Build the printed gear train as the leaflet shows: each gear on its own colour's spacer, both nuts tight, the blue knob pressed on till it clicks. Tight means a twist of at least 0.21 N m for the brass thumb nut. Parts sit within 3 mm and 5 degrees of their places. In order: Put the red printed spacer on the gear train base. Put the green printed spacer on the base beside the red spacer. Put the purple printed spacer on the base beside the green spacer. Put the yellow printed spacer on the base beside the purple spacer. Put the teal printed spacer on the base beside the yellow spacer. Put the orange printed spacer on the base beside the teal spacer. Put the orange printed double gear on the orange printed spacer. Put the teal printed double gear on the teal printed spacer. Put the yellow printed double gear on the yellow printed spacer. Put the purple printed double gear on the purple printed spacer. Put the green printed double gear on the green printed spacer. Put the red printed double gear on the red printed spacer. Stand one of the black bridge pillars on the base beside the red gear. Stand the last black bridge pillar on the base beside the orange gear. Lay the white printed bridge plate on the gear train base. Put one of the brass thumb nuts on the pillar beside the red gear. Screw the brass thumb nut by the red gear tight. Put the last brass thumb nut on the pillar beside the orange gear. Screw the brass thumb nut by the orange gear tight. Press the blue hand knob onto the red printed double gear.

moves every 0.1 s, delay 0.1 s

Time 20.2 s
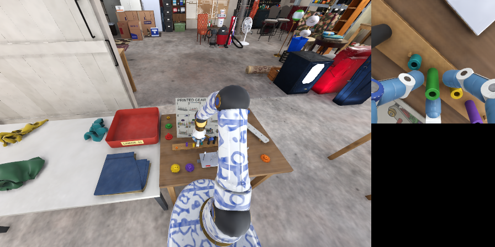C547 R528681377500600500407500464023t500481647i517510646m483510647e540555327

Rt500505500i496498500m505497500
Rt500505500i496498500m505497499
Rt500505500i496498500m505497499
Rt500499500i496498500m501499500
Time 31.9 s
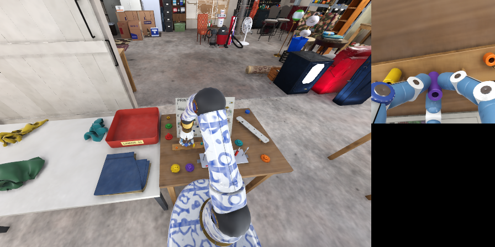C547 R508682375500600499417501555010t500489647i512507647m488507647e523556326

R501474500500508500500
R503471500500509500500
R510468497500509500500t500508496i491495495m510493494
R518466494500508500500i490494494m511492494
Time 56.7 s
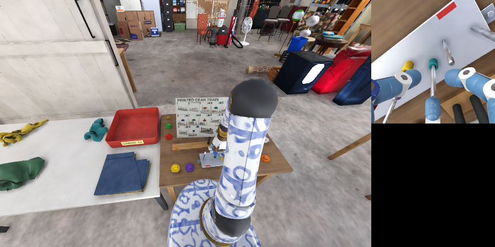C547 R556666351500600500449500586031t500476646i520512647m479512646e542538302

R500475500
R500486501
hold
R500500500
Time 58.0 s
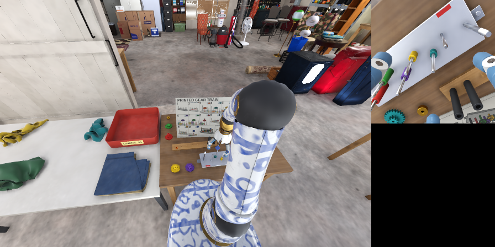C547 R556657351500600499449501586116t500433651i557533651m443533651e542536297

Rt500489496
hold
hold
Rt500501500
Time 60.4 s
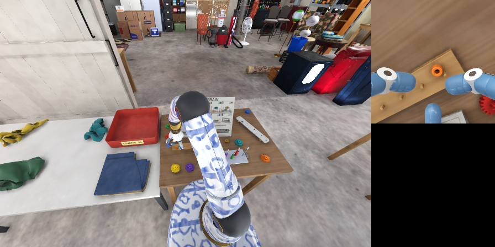C547 R491680369501600499443501582032t500473633i519511633m481511633e511555320

R497511501t500505500
R499505500t500503500
hold
hold
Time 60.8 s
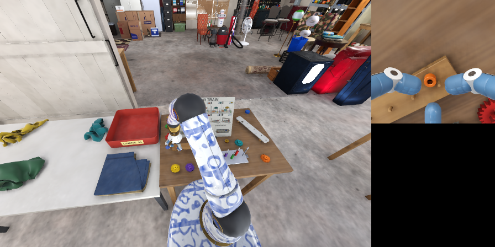C547 R490685370500600499443501582028t500478633i519511633m481511633e509559322

hold
R501507500
R502514500
R502515500
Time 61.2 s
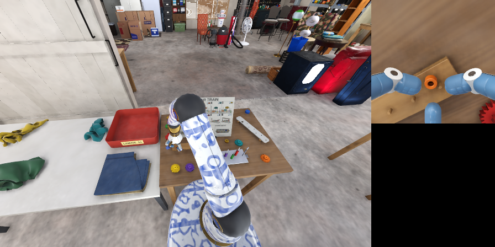C547 R490687370500600499443500582028t500478633i519511633m481511633e509560323

R501511500
R500506500
hold
hold
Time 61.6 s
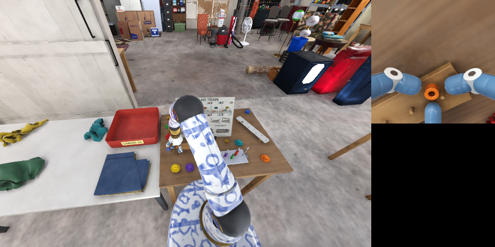C547 R490691370500600499443500582028t500478633i519511633m481511633e508563325

hold
Rt500504500i495498500m505497500
hold
Rt500504500i495497500m505497500
Rt500504500i496497500m505497500
Rt500504500i496497500m505497500
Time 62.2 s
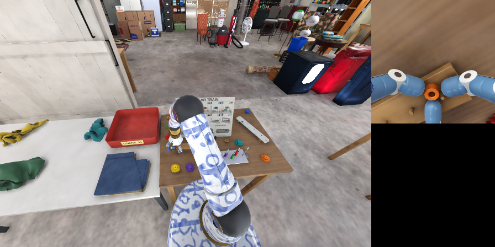C547 R490691370500600499443500582019t500482633i515509633m486508633e508563325

Rt500504500i495497500m505497500
Rt500500499i499499499m501499499
Rt500501498i497498497m504498496
Rt500504497i494497495m506497494
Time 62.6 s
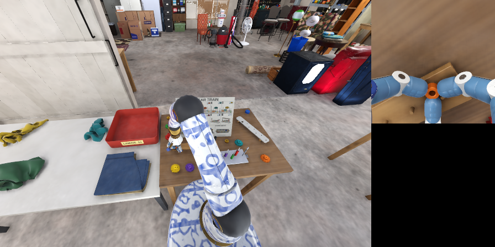C547 R490691370500600500443500582012t500485633i512507634m489506634e508563325

Rt500505497i493496495m507496495
hold
hold
R500495500500498500500
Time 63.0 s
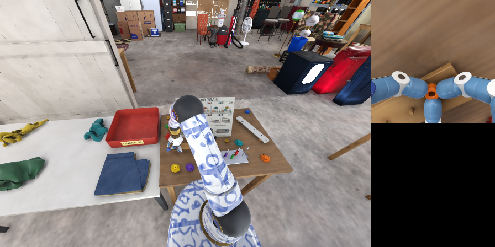C547 R490691370500600499443500582010t500485632i511506632m490506632e508563325

R500490500500496500500
R500484500500495500500
R500479500500495500500
R501473500500496500500
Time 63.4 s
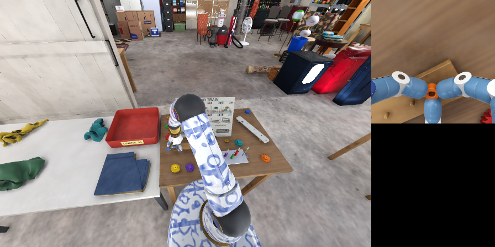C547 R490687370500600500439500579010t500485632i511506632m490506632e510560324

R501467500500496500500
R502462499500495499500
R505458498499495499500
R516458493499496500500
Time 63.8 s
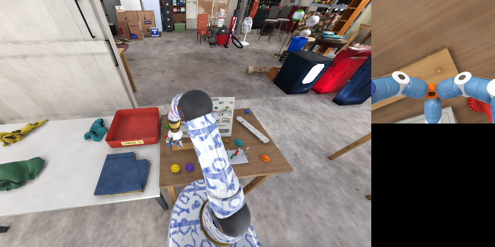C547 R491671370500600500433500574010t500485632i511506632m490506632e515550315

R529461488500496500500
R544473481500495500500
R555486477499495499500
R561495475499495499500
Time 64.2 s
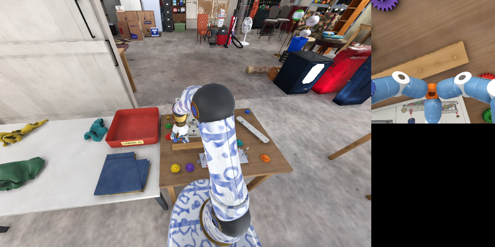C547 R502658365500600500429500570010t500485632i511506632m490506632e523542307

R562499474499495499500
R561502474499496499500
R559505475499496499500
R551512479500495499500
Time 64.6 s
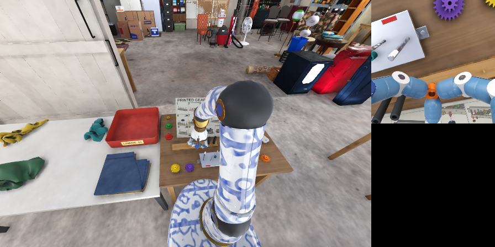C547 R528657354500600500424500565010t500485632i511506632m490506632e535536298

R541519483500495499500
R528519488499496499500i494496496m505496497
R517515493499496499500
R509509496
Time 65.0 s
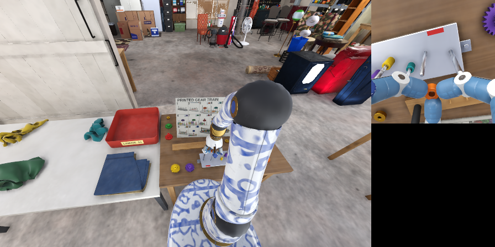C547 R545663347500600500419500559010t500485632i511506632m490506632e540536298

hold
hold
hold
hold
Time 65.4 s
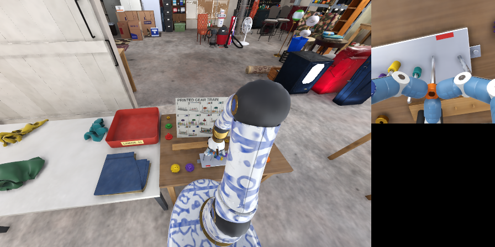C547 R548666346501600499418501558010t500485632i511506632m490505632e541536299

hold
R499502501
R499504501
R499505501
R499506500
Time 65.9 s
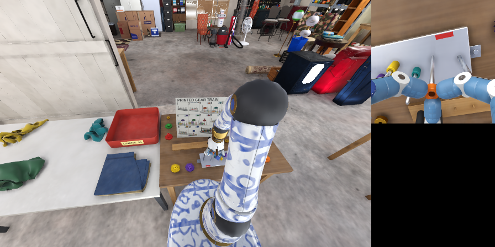C547 R547667346501600499418501558010t500485632i511506632m490505632e541537300

R500506500
R500505500
R500505500
R500504500
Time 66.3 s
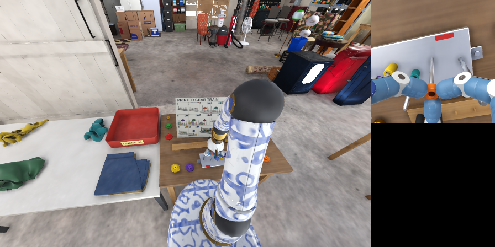C547 R547669346501600499418501558010t500485632i511506632m490505632e541538303

hold
hold
R500508500
R500518500
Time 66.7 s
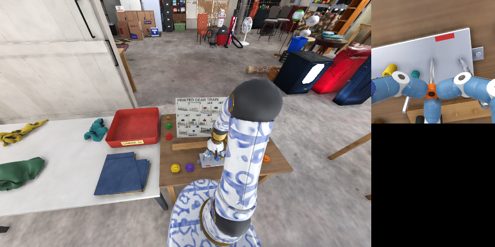C547 R547670346501600499418501558010t500485632i511506632m490505632e541538304

R500527500
R500531500
R500529499
R500524500
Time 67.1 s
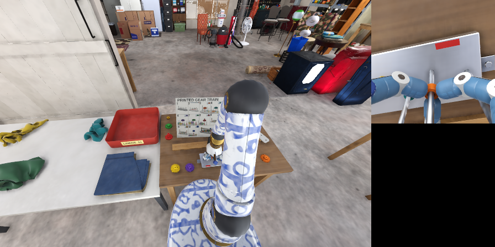C547 R547682346501600499418501558010t500485632i511506632m490505632e542544313

R500516500
R500510500
R500505499
Rt500505497i495495496
